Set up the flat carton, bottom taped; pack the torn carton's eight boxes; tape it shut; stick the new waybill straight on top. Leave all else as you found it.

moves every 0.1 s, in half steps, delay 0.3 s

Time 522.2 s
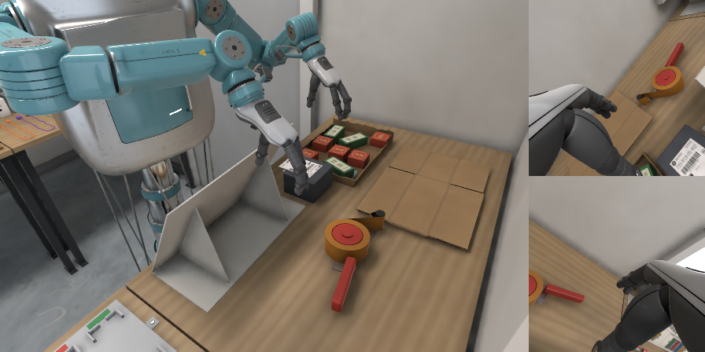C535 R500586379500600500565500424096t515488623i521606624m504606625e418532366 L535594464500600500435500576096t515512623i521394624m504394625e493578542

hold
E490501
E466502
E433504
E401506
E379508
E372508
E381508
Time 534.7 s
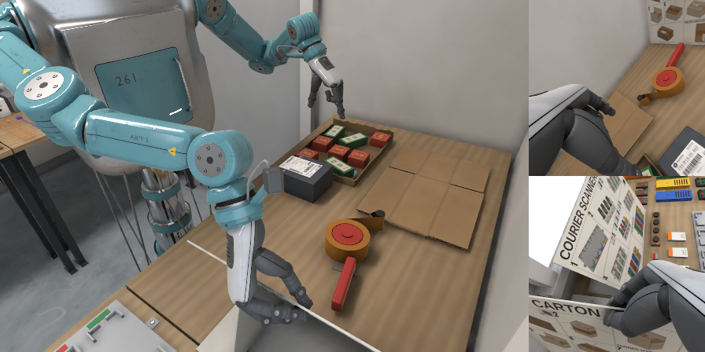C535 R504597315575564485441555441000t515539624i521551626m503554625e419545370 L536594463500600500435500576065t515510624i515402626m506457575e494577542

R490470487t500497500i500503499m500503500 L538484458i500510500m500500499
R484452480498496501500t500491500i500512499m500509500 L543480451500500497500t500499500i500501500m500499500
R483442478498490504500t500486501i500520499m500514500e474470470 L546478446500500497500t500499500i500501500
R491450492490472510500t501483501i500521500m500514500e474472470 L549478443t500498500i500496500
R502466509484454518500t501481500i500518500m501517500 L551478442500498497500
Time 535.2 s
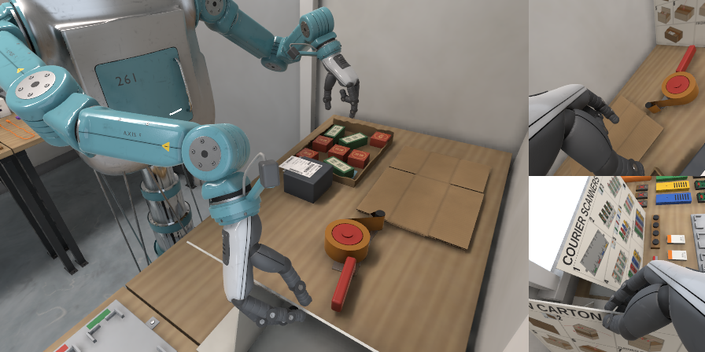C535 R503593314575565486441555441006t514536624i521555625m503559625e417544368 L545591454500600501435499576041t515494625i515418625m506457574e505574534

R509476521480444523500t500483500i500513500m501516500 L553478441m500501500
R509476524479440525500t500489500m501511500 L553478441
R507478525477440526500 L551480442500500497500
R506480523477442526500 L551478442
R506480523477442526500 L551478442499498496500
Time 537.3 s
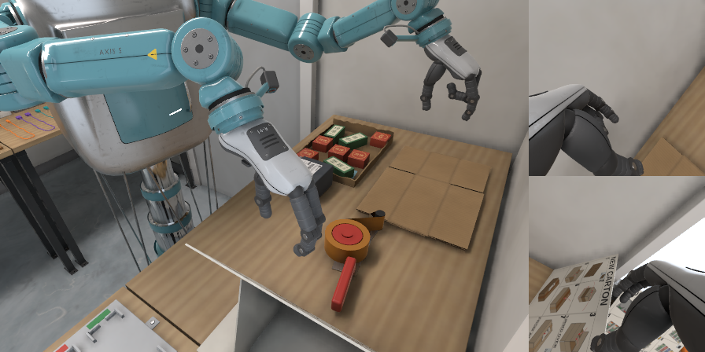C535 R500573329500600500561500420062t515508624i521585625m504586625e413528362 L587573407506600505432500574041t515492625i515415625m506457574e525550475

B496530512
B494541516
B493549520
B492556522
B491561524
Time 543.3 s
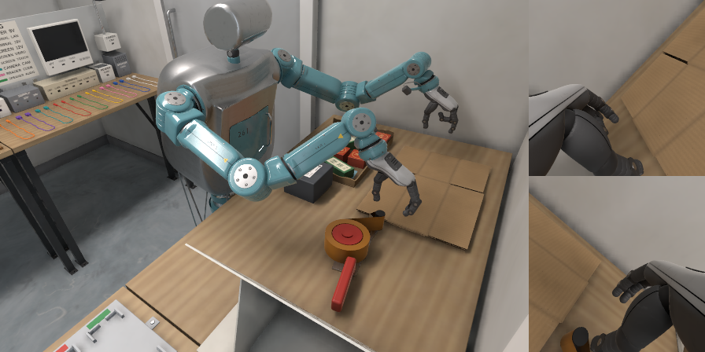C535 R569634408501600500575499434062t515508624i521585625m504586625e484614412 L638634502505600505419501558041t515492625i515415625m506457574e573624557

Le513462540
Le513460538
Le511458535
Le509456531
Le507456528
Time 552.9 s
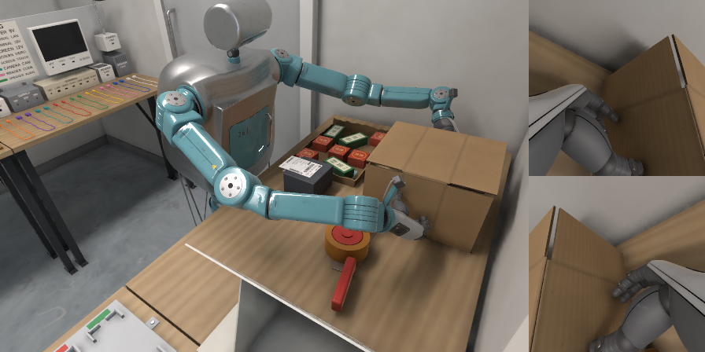C535 R580637405546521586561564452066t515505625i521585625m504585625e476616406 L625637465431521430434441547043t515492624i515412625m506456574e577613543

R522502504498496501500t500508500 L498502492499498498500i501504500
R525494505498496501500 L497496490499498498500
R515484508t501509500 L494484492500500500500i501504500
R505466511499498503500 L488466490501500502500t501499500
R499446512500500504500t503507501 L485448492503502501500e506486517
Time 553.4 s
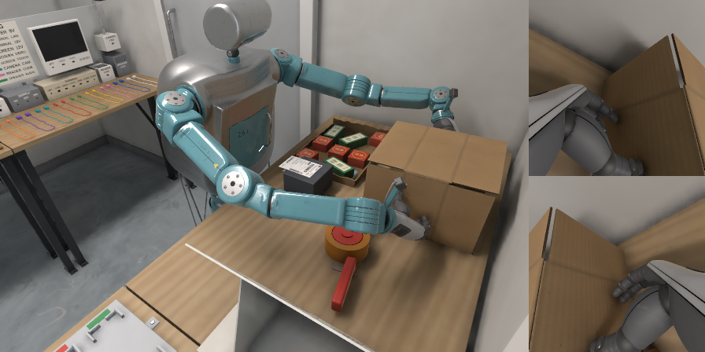C535 R581637404545520587561564454065t514505624i521585625m504585625e479614407 L625637464432521429434441546043t515493624i515413625m506456574e577614544

R491430513500500504500t504505501 L479434493504502503500
R481420516503500505500t506504501i500497500 L469422496504500507500t503498500
R468416516508500512500t506502500e470476468 L453418496506500513500t504497500
R452418520515500521500t507500500i500498500e463470467 L437422500513500521500i501504501
R438428524521502528500t507499500i500498500 L425432502516500528500i502504501
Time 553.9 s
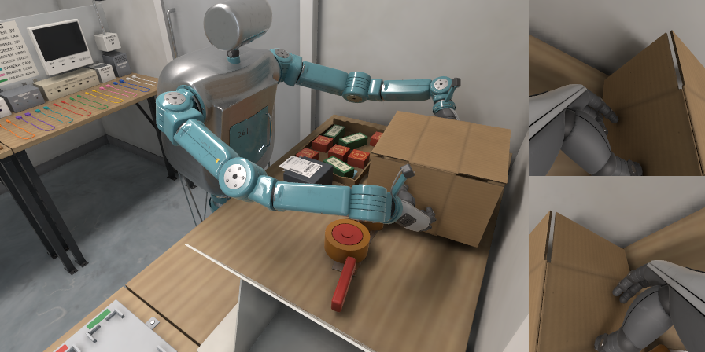C535 R581628404544520588559567455059t512512624i521587625m504585625e479610406 L624627465433521429435438544043t513494624i515414625m506456574e578611548

R428438527521502528500t507498500 L415442505520498530500
R422446528521502528500t507498501 L409450505520498530500t503497501
R420450529521502529500t507498501 L407452506520500530500t503496501
R420450529521502529500t507497501 L407454506519500529500
R420452529520502530500 L406454505519500529500
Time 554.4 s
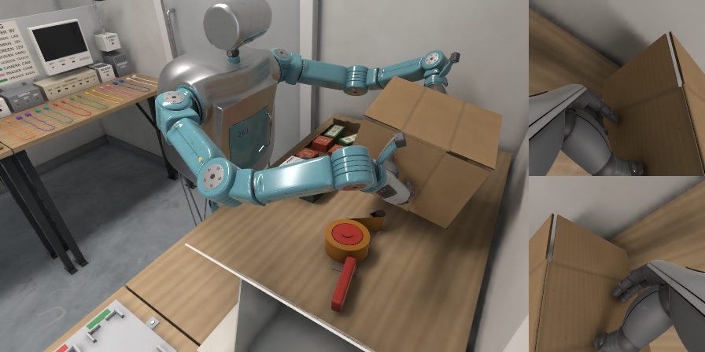C535 R566608407543514589545582465059t513512624i521585625m504585625e469605397 L609608467430515430449421534042t515493624i515415626m506456574e579608556

R427456528519500529500t507497500 L411458505518498527500i500502500e503486514
R437460525514500524500i500501500 L421462504515500521500t502497500
R450468525512500519500i500502500 L436470501513500518500t501497500
R463476521508500516500 L447478497509500513500
R478486518504500512500i500503500 L462486495506502508500
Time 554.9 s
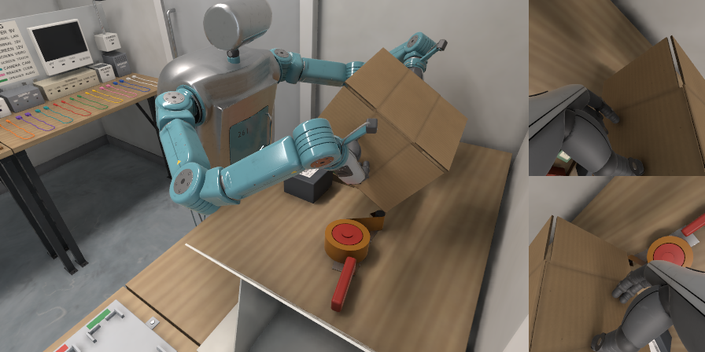C535 R545596411543506590522596483060t515509625i521583625m504585625e456603390 L588595471430507429473406518041t516492625i516415626m506456574e580606562

R495492516501498506500t504498500 Lt500499500
R503498514i500504501 L487498491
hold
Rt503498501
Ri500504500 Lt499500500i502503500
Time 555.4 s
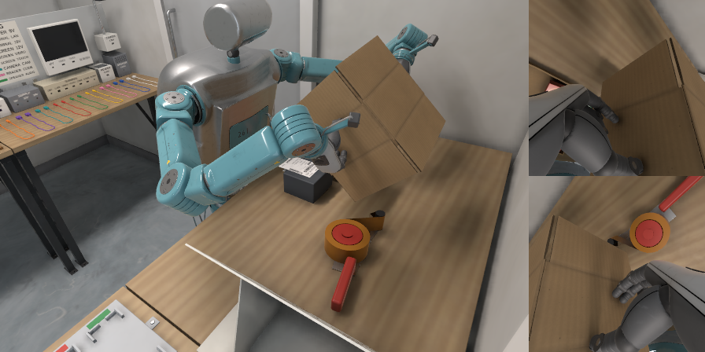C535 R535590413543503590511599491061t517508624i521584625m504585625e451601389 L578590473429504429484402511040t516490624i515414625m506456574e580604563

Rt502497501
Lt500501500 B499498500
B498497501
Ri501503499 B497496501
B501501499
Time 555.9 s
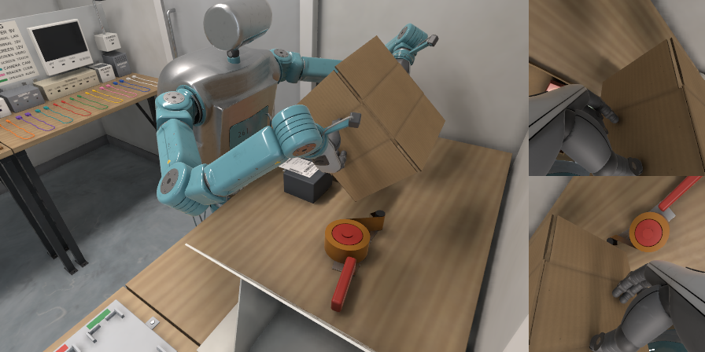C535 R535590413543504590511599491062t516508625i521585626m504585625e451601389 L578590473429504429484402510040t515491624i515414625m506456574e580604563

Rt502499499
hold
Ri500501500 Lt502501500
hold
hold
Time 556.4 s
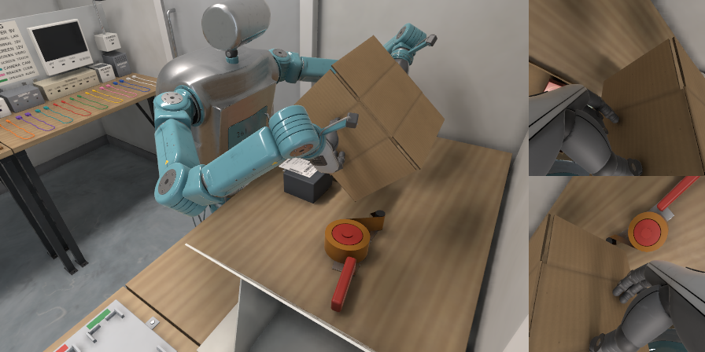C535 R534590412543503590511599491064t516507625i521587625m504585625e451601388 L577590472429504429484402510041t514491624i515415625m506456574e580604563

Rt502500501i500499501 Lt503501501
hold
Rt502501501 Lt503501501
hold
Ri501499500 Li500501501
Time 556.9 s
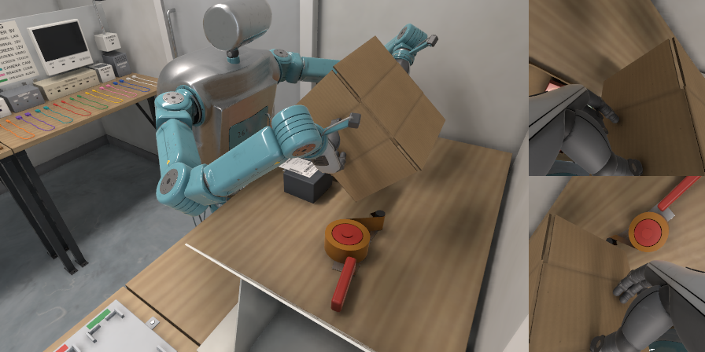C535 R535590412543504590510599491064t515507624i521587625m504585625e451601388 L578590472429505429484402510041t515492624i515415625m506456574e580604563

Rt502502500
hold
Lt503501500i500501500
Ri501498500
R507500514t502503500
R509500518 L487500487i501500500
R513500521 L485500483
Ri501497500
Ri502497501
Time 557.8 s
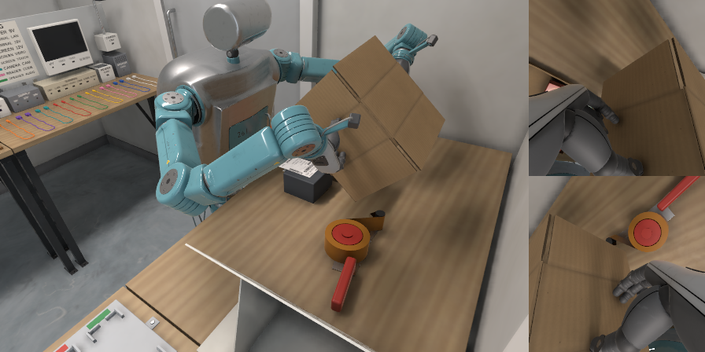C535 R534590412543504590510599491064t515507624i521587625m504585625e451601388 L578590472429505429483402511041t515492625i515415626m506456574e580604563

Rt503504501i502496501
hold
Lt504502500
Li500499500
Rt504504500i501495500 B499498500
B498497501
Rt504505500 B497496501
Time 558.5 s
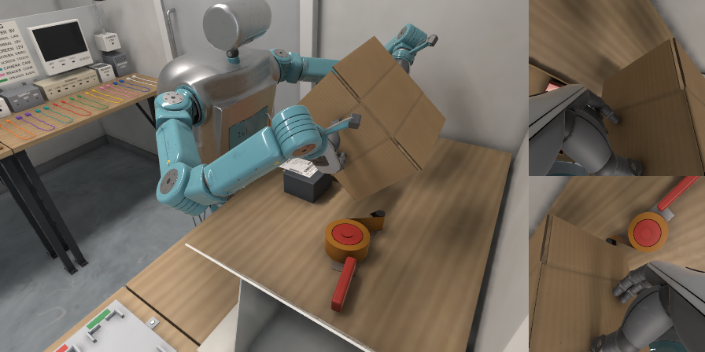C535 R535590412543504590510599491064t514507624i521587626m504585625e451601388 L578590472430505429483402510041t514491624i515415625m506456574e580604563

Li501500501 B497496501
B497495501
Rt503506501 B496494501
Rt503507501i500495500 B495493501
Ri500494500 Li501501500 B495492501
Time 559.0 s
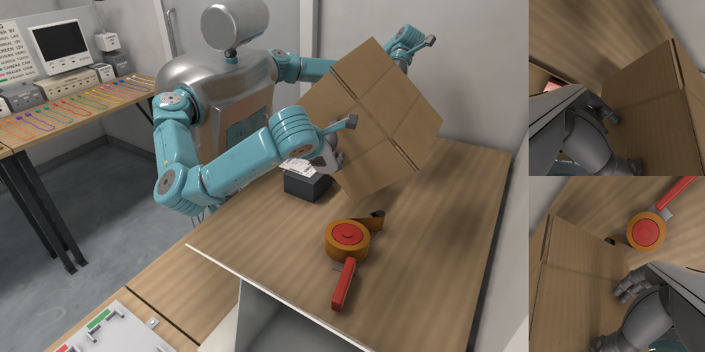C535 R533590412543504590510599491064t515506624i521586625m504585625e450601388 L576590472430505429483402510040t514491624i515414625m506456574e578604562

L483498484 B495492501
B495492502
Rt504508500 B494491502
Rt504509500 B494491502
B494491501
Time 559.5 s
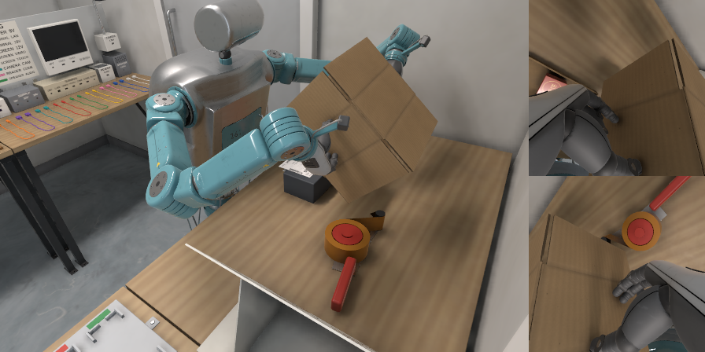C535 R529590411543503590510599491065t515506625i521586625m504585625e446601386 L572590471430505429483402510040t514491624i515414625m506456574e573604561

Rt504509500i501494501 Lt504503500i502501500 B495492501
Rt504509500 B495492502
Rt504509500 B495492502
Rt504509500 B495492502
Ri501492500 B495492501
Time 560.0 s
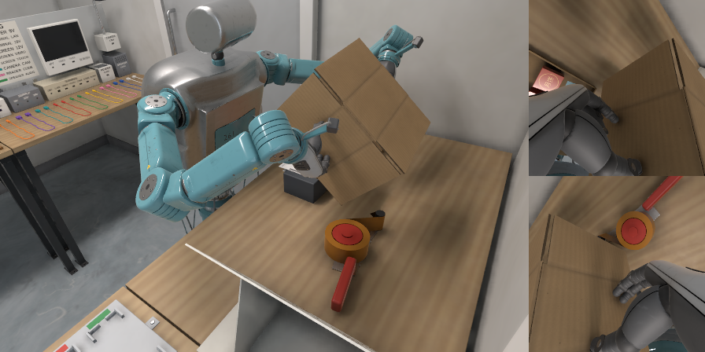C535 R525590409542503591510599492064t515507624i521587625m504585625e441601385 L567590470430505428483402510040t514491624i515414625m506456574e568604560

Li501501501 B495493501
Ri501491500 B496494501
B497495501
Ri501490500 Lt503502501 B497496501
B498497501
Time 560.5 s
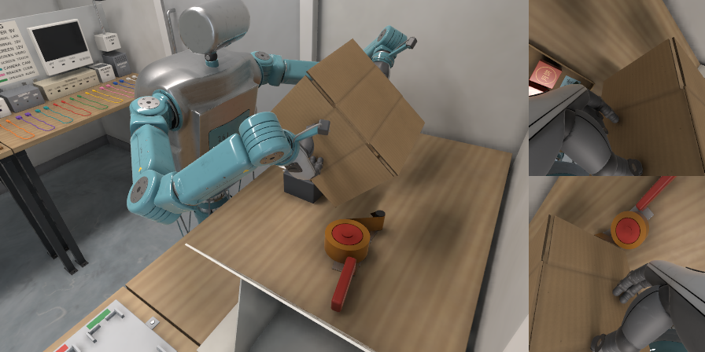C535 R520590408542504591510599491063t515508624i521588626m504585625e437601383 L563590469431505428483402510041t515491624i516415625m506456574e563604559

Ri501489499 Lt503501501
B499499500
hold
Ri500492500 B499499500
Ri500493500 Li500501500 B499498500
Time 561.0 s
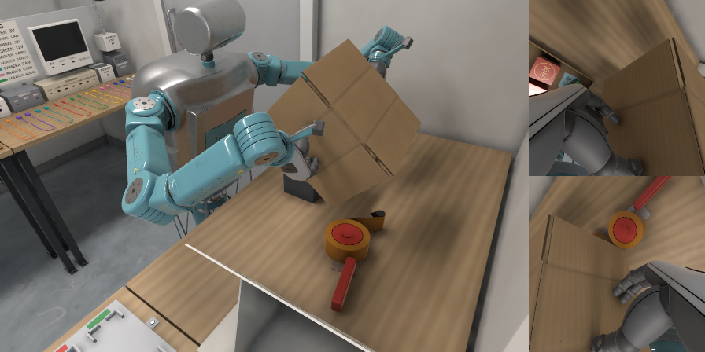C535 R519590408541504591510599491063t515508624i522586625m504585625e436601382 L561590469431505428483402510041t515491624i515415626m506456574e560604559

Ri500494501 B498497500
Ri500495501 B498496501
Rt505507501i500496501 Lt504502500 B497495501
Ri500496500 B496494501
Rt505505501 B496494501
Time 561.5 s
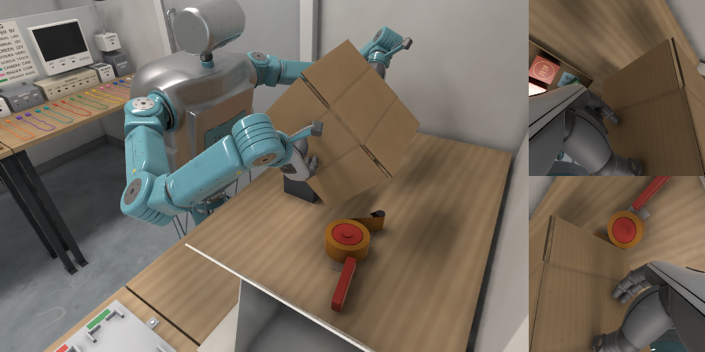C535 R518590407541504591510599491060t515509624i522583625m504585625e435601382 L560590468431504428483402510040t514491624i515415625m506456574e559604559

Ri500496500 B496493502
Rt505504500i500497500 Li502500501 B495493502
B494492501
Rt505503500 B494491501
Ri501497500 L483500483499502498500 B495491502
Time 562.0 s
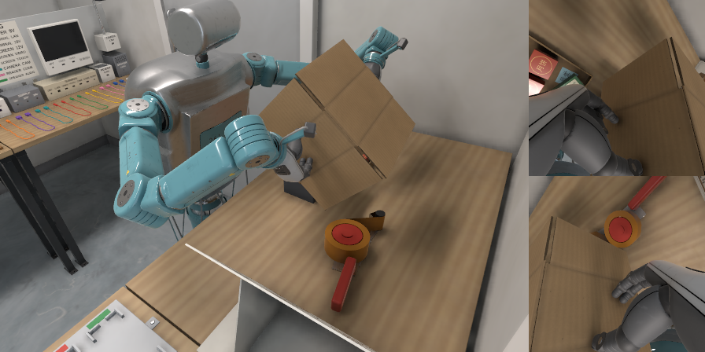C535 R515590407541503591510599492059t515510625i521583625m504585625e432601380 L556590468431504427483402510041t515492624i514415625m506456574e555604558

Rt505502500i501498500 B495491502
Rt505501500 Lt503501501 B494492501
B494492501
Rt506500500 B494492502
Lt503501500i501499499 B495492502
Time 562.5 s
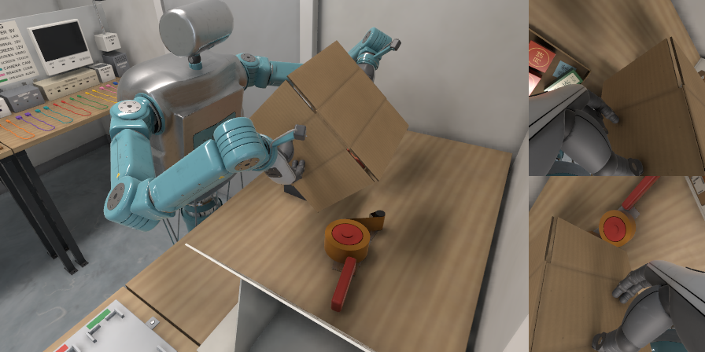C535 R510590405540504591510599491059t515511624i521584625m504585625e427601379 L552590466432504427483402510041t515491624i515415626m506456574e550604557

Rt506500501i501499501 B495492501
Rt506499501 B496493501
B496494501
Ri501500500 Li501499501 B496495501
Rt505498500i500501500 B497495501
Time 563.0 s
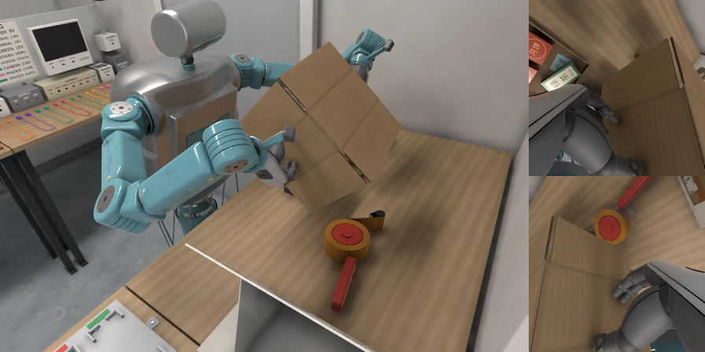C535 R506590404540504592511599491059t515510624i521584625m504585625e423601377 L547590466432504426483402510041t516491624i515415625m506456574e545604556

B498496501
Rt505498500i500502500 Li501500501 B498497501
Rt505497501
hold
Rt504497501i501503500 B500499500
